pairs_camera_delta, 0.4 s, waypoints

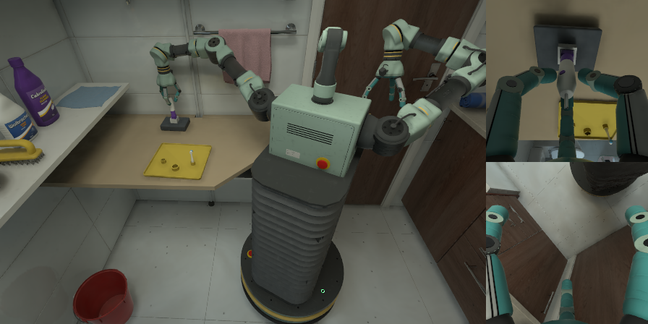R 560 -241 1020, 4 92 39, -29 -36 89, 142, tips 0 -82 147, 71 41 147, -71 41 147. L -378 -320 1350, 2 77 64, 89 -30 34, 32, tips 0 24 146, 20 -12 146, -21 -12 147. Base. Camera 768, -2 -77 -64

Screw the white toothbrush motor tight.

R: position x=+0 y=+0 z=+0 | L: position x=-1 y=+0 z=+0 rotation rx=-0.9 ry=-30.5 rz=-25.3 grip=-9 thumb thumb_x=+0 thumb_y=-4 thumb_z=+0 index index_x=-4 index_y=+2 index_z=+0 middle middle_x=+4 middle_y=+2 middle_z=+0 | base forward=+0 left=+0 turn_left=+0.0
